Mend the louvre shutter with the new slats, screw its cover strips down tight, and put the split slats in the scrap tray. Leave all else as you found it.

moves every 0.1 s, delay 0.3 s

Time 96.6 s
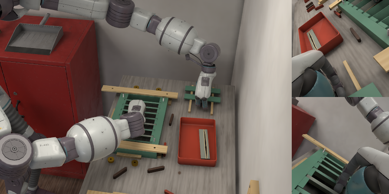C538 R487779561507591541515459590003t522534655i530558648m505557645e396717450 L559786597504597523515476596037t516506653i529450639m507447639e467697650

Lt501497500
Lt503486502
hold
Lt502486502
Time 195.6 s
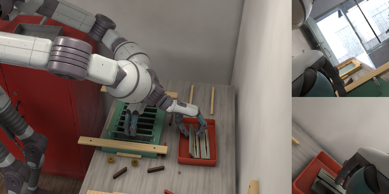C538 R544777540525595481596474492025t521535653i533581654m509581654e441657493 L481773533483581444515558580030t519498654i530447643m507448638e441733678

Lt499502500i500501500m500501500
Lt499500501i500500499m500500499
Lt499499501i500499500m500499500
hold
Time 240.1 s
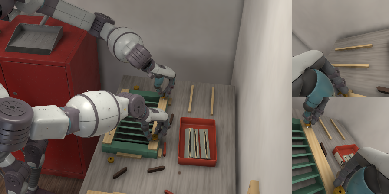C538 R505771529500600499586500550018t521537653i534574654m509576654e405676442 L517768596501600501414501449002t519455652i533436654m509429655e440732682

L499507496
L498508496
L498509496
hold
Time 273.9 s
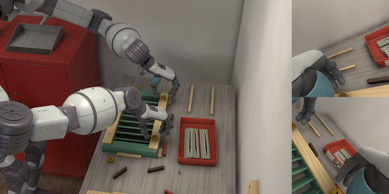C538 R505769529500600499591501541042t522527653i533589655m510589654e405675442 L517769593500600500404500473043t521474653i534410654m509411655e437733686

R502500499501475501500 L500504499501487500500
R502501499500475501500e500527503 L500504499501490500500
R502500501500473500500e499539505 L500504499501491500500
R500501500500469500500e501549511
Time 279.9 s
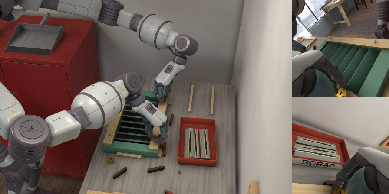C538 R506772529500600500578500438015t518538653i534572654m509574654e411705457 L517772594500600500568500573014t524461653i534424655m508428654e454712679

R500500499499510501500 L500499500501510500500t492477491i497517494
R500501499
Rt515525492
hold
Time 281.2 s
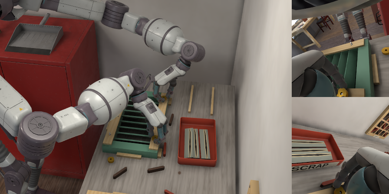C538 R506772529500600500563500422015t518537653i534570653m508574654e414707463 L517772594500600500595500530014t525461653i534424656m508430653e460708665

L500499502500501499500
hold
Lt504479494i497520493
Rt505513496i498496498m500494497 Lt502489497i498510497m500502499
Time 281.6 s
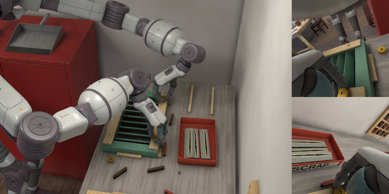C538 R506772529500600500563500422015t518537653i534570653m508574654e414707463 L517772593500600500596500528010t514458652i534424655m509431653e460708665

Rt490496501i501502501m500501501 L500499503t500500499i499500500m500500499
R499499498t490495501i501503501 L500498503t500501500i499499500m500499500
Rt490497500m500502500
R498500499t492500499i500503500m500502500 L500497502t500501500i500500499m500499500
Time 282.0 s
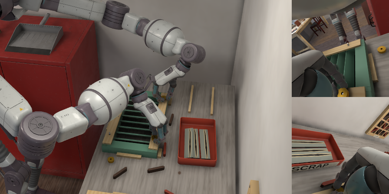C538 R507772529500600500563500422011t531540652i533569653m508574653e415707463 L517772593500600500596500528011t514458652i535424656m509431653e460708665

Rt493501499m500502500
R499500500t494498499i500506500m500506500 L501493502t500505500i500496500m500494500
R499500500t495494499i500512501m501509500 L501488502t503509501i499492499m501486500e503493504
R499498500t497491499i500515501m501512500 L499484502500497500500t505512501i499490499m501481500e502492508
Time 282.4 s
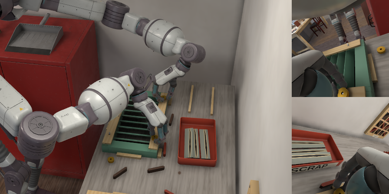C538 R507772528501600500562499421021t523533653i534572653m508576654e415707463 L517772594500600500596500527015t514460652i534421656m508429654e460708665

R499497500t500492500 L497486502500493500500t506510501i499492499
R500493500t503498500 L494489506500485500500i500496500m500494501
R500492501i500502500 L490494511500476500500t503502500
R497490500500499500500t502503500 L486499515499468501500
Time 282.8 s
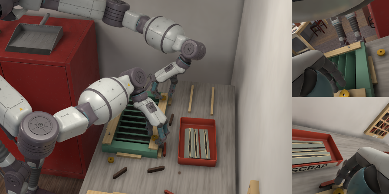C538 R506771528500600500562500422039t518526652i534585654m509586654e415706462 L517767594500600500596499529037t518470653i534413654m509413654e461706668

R493489498500496500500 L485499518499463500500e472508556
R487491494500494500500 L484500519499460500500e468504560
R481493492500491500500 L483499517499459500500
R475496489500489500500 L483500517499459501500
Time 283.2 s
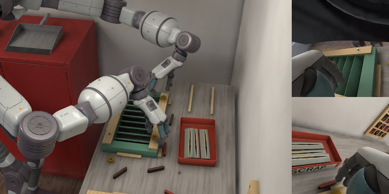C538 R506768528500600500563500422043t521526653i534589654m509589654e414705461 L513765599501600501579499561043t521473653i534410655m509411655e453709685

R470497487500486500500 L483500517498459500500
R466499485500484501500e467489465 L483500518498459500500
R463500483500482501500e462487464 L483499518499459500500
R462500483500482501500e459487464 L483499518499460500500
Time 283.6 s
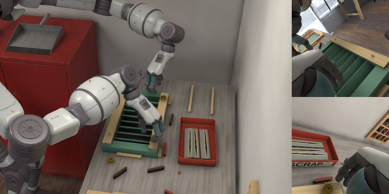C538 R497765525501600499573499431042t521527653i534589654m509589654e405703450 L506765606500600502535498594043t521473653i534410655m509411655e438709708

R462501483501482501500e457488466 L483500517499460499500
R464501484501483501500e457488469 L483501517499462499500
R467499484501483500500e457487472 L484500516499463500500
R469501485500484500500e459487476 L485500515499464500500
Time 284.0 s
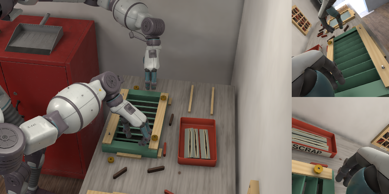C538 R483765518500600499587499452042t521527653i534589654m509589654e390698436 L499765613500600501479499598043t521473653i534410655m509411655e423703725

R473507488500487501500 L484502515500464500500
R480511491500490501500 L485500515500464499500
R485515493501493501500 L485501515500464500500
R489516495501495500500 L486502515500464500500
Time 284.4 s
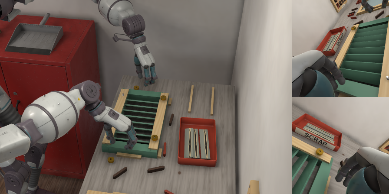C538 R469766512501600499596499473042t521527653i534589654m509589654e374693427 L493765619500600500433500574043t521473653i534410655m509411655e413698734

R493516497500497500500 L488508513501470500500
R497516498 L490517510501477500500
R500510499 L495523506501487500500
L498525502501494500500
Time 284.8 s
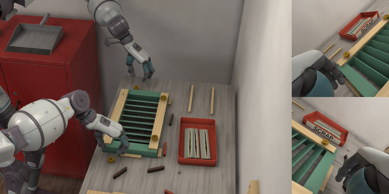C538 R463771509500600499598500483042t521527653i534589654m509589654e367694424 L487765625500600499405501532043t521473653i534410655m509411655e408700736

R501500500 L500518500
hold
hold
hold
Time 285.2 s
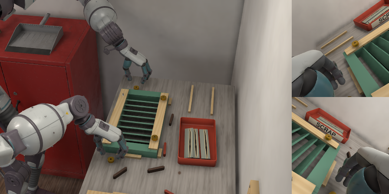C538 R463775509500600499599500483042t521527653i534589654m509589654e367695425 L485773627501600500401501516043t521473653i534410655m509411655e408705735

hold
R499509500501500500500 L500509501e501500500
R498517501e499504501 L500517502e500503499
R498521501 L500521502e499506498
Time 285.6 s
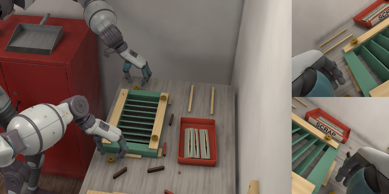C538 R463775509500600499599500483042t521527653i534589654m509589654e367695425 L485774627501600500401501516043t521473653i534410655m509411655e408706735

R500515501500499499500 L500516501
R499514500 L499514500
R500510500 L500509500
L500506500
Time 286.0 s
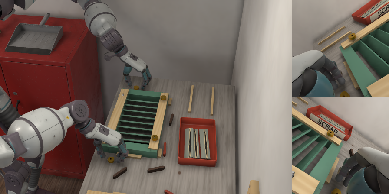C538 R462782509500600500599500483042t521527653i534589654m509589654e367698425 L485781628500600500401500516043t521473653i534410655m509411655e407707734

hold
Rt501500501 L500503500501500500500
R500502500 Lt500500501
hold
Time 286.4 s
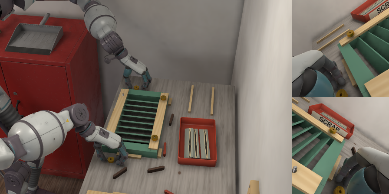C538 R462784509501600500599499484042t521527653i534589654m509589654e367699426 L485783627501600500401501516042t521473653i534411655m509411654e407708734

L500504500500500500500
L500504500
Rt502498500
Rt501503500i500497500m500497500 Lt500496500i500504500m500504500
Rt501505500i500496500m500496500 Lt500494500i500505500m500505500
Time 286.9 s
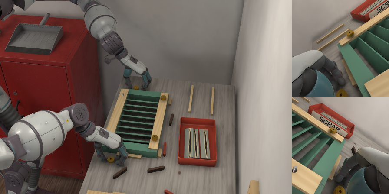C538 R462783509500600500599500484041t521528653i534589654m509589654e367699425 L485783627500600501401500516042t521473653i534411655m509411655e407708733

Rt501504500i500496500m500496500 Li500505500m500505500
Rt501505500i500496500m500496500 Lt500494500i500505500m500505500
Rt501505500i500496500m500496500 Lt500493499i500505500m500505500
Ri500496500m500496500 Lt500493499i500505500m500505500
Rt501506500i500496500m500496500 Lt500492499i500505500m500505500
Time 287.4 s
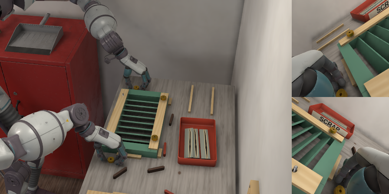C538 R462783509500600500599500484035t521529653i534585654m509585654e367699425 L485783627500600501401500516035t521471654i534415655m509416655e407708733

Rt501507499i500496500m500496500 Li500505500m500505500
Ri500496500m500496500 Li500505500m500505500
Rt500507499i500495500m500496500 Lt500493500i500505500m500505500
Rt500505500i500495500m500496500 Li500506500m500505500
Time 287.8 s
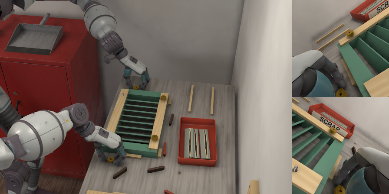C538 R462783509500600500599500484029t521531654i534580654m509580654e367699425 L485783627500600501401500516027t521468654i534421655m509422655e407708733

Rt500505500i500495500m500496500 Lt500498500i500506500m500502500
Rt501500500i499500500m500496500 Lt501493498i499502499m500502499
Rt501505499i499499500m500499500 Lt501488497i499503498m500504498
Rt501510497i499496498m500498498 Lt502482495i498505497m499506497
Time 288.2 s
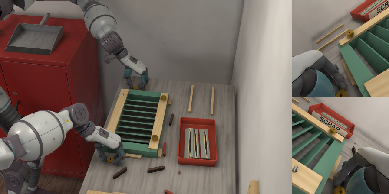C538 R462783509500600500599500484020t521535654i534575655m509576654e367699425 L485783627500600501401500516020t521467654i534427655m509427655e407708733

Rt501516496i499493498m500496498
Rm500495498 Lt502482496i499507498m499506497
hold
Rt501514497i499493498m500494498 Lt501483496
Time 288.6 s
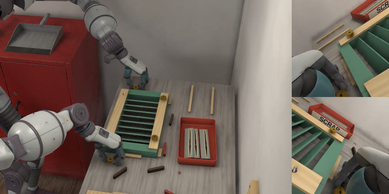C538 R462783509500600500599500484018t521536653i533574654m509575654e367699425 L485783627500600501401500516018t521465653i533427654m509428654e407708733

hold
hold
R501494500 L501495500
R501483500 L501484500
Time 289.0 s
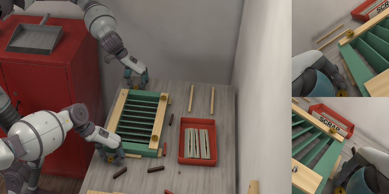C538 R462783509500600500599500484017t521537653i534574655m509574654e367699425 L485783627500600501401500516018t521465654i534427655m508428654e407708734

R502467500e500484496 L501468500t501486497m500505498
R500460502500499500500e500480495 L499460499500499500500t501489497i499506498m500504498
R499465507500494500500e501483496 L495465494500494500500
R499479515500489501500e504489498 L491479487500488500500t501488497i499507498m500505498
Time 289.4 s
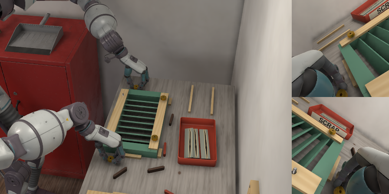C538 R463779509501600500599499484016t522538653i534574655m509575654e366696424 L485779627501600501401501516017t521464653i534426655m508427654e408706734

R500492522500483501500 L487492479500482500500
R502498528500478500500 L485498475501478500500t501486497m500506498
R500502530500476500500 L482503473501476501500t501485496i498508497
R500502531500475500500 L481503472501476500500t501484496m500507497e522544456
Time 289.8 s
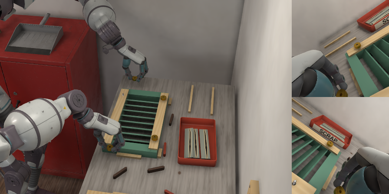C538 R462767513500600500600500494016t522538653i534574655m509575654e368691424 L483767624501600500400501505018t521464653i534426655m509427654e411708731

R499502531501476500500 L482502472501476500500
R500502530501477500500e518493506 L483503473501477500500
R500502524501481500500 L486502478501481500500e515530458
R501501518501486500500 L489502484501486500500e521506472
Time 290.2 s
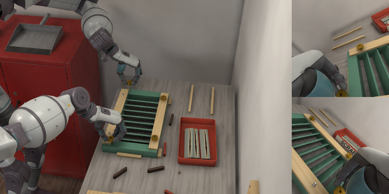C538 R462767526501600499596500528016t522538653i534574655m509575654e373690426 L476767614501600500404501473017t521464653i534426655m509427655e419726715

R500501510500492501500 L494501491501492500500e519494486
Le511494495
R499500501 Lt501486497i499507498m499506498
L500501500500500501500t501489497i499506498m499505498
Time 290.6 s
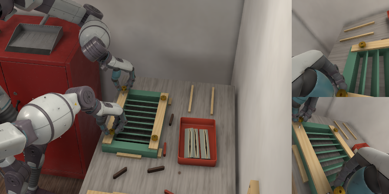C538 R462768535501600500587499550016t522538653i534574655m509575654e379688427 L471768606502600500413502450017t521464653i534426655m509427654e426731703

L500500500
hold
R498501501 L500500498
R494501503501501500500 L500501495499500500500
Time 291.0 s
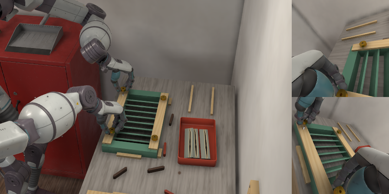C538 R462768535500600499586500551016t522538653i534574655m509575654e379688427 L471768606501600501414501449018t521464653i534426655m509427655e427731703

R492502504 L500502493
R493503503 L499503493
R496503502 L500503495
R498504501 L500504498
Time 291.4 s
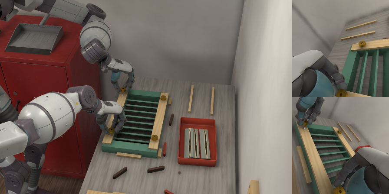C538 R461768536500600500586500550016t522538653i534574655m509575654e378689427 L471768604501600500414501449018t521465653i534426655m509427655e427732702

R499504501 L500504500
L500504500
R500503500t500513496m499494497 L500503500
R500503500 L500503500
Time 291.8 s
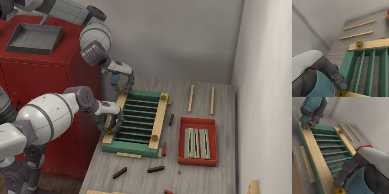C538 R459769537500600500587499550016t522538653i534574655m509575654e378690427 L471769603501600500414501449018t521465653i534426655m509427655e427733700

R500503500
L500501500
hold
hold
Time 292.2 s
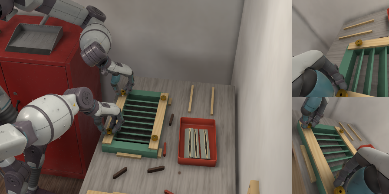C538 R459771537500600500587500550016t522538653i534574655m508575654e378690428 L471771603501600500414501449018t521465653i534426655m509427655e427733700

hold
Lt502487497i499507498
R500501500 L500500500
R500503500 L500502500t502486497m500506498
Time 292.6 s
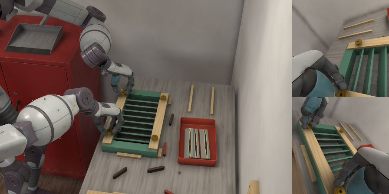C538 R459771537500600500587500550016t522538653i534574655m508575654e378690428 L471771603501600500414501449018t521465653i534426655m509427654e427733700

R500504500500503500500 L500503500500503500500t501488497i498507498m500505498
R500502500500510500500 L500503500500509500500
R500501499499518500500 L500503500500518500500t501487497e496482522
R500501500499526500500 L500502501500526500500t501486497i499508498m500506498
R500501500500531500500e509522511 L500502501500532500500t501484496i499509497
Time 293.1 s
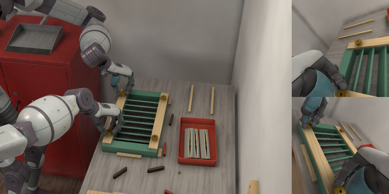C538 R459772537500600500588499548016t521538653i534574655m508575654e378692428 L471771603501600500413501451018t521465653i534426655m509427654e426732702

R500501500500533500500 L499502501499534500500
R500501499499530500500t499512497 L499502501499530500500i498509497e489470533
R500501499499524500500 L499502501499524500500
R500501499499515500500 L500502501499516500500
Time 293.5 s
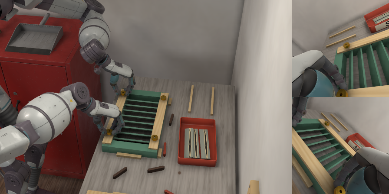C538 R459772537500600501599500513016t521538653i534574655m508575654e380701432 L471771602502600501401502486017t521464653i534426655m509428654e423722714

R500501499499507500500 L499502501
hold
hold
Rt500509497i499495498m500495498 Lt500489497i499507497m499504498
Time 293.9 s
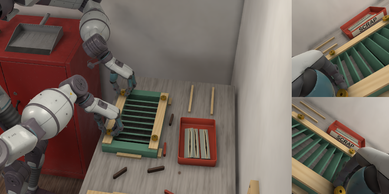C538 R459772537501600500599500484016t521538653i534573655m508575654e384706436 L471771602502600500401502516017t522464653i534426655m509428654e421715721

Rt500503499i500498499m500498499 Lt500496499i500503499m500502499
Rt500499500i500501500m500501500 Lt500501500i500499500m500499500
hold
Rt500499500i500501500m500501500 Lt500501500i499499500m500499500
Ri500501500m500501500 Lt500501500m500499500
Rt500497500i500503500m500503500 Lt500503500i500497500m500497500
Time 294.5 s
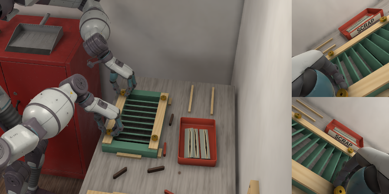C538 R459772537501600500598499483019t521536653i534574655m508576654e384706436 L471771603502600499401502516020t522465653i534424655m509426655e421715721

Rt500494500i500510500m500508500 Lt500506500i500492500m500491500
Rt500491500i500515499m500511500 Lt500508500i500487499m500486500
Ri499513499m500510500 Lt500508500m500487500
Ri499506500 Lt500505500i500494500m500493500
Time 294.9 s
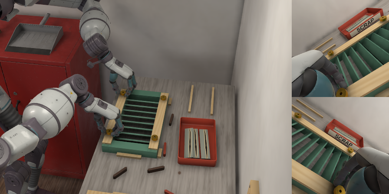C538 R459772537500600500599499483025t521533653i534578655m508579654e384706436 L471772603502600499401502516026t522468653i534421655m509423655e421715721

Rt501499500 Lt500501500i500499500
R502500501i500499501m501501501 L502501500t500499500
R512502503 L513502502
R523503505e515500509 L523503504
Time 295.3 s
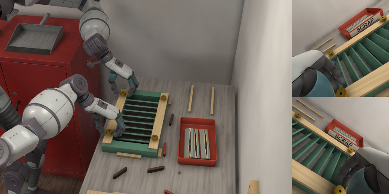C538 R459772537501600500599499483043t521527653i534590654m508589654e384706436 L471772603502600499401502516044t522475653i534410655m509411655e421715721

R525503505e516499509 L525502504
R520501503e511498507 L520501503t500497500
R516500498t500509500e505499503 L517500499500500500500t501492499
R515500492t499511500e501497499 L515500494t502488499
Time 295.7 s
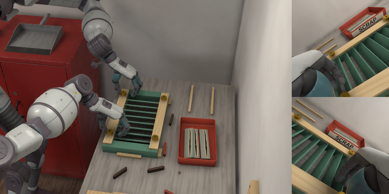C538 R466773538500600500599500483050t522519654i534590655m509590655e389706439 L477772604501600500401501516049t521480654i534411654m509411655e422714721

R511502487t497512499 L512500489t501483498
R507501484t494509499 L510499486t502477498
R501501483t492508498 L504500484t506472498
R495502484t489504499 L497501483t512477498
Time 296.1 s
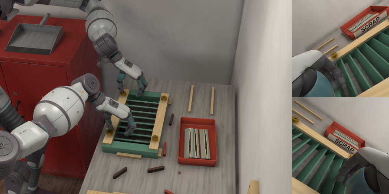C538 R471772538500600500599500483044t528525654i534589655m509590655e390705440 L481772603500600500401500516059t517490654i534411654m509411655e423714719

R488502488t491498499 L489501487t511488499
R484501493t493494500 L486500494t506497500
R484501501t496491501 L485500502t503503501
R485501508t499489502 L487500507t500507501e495496507
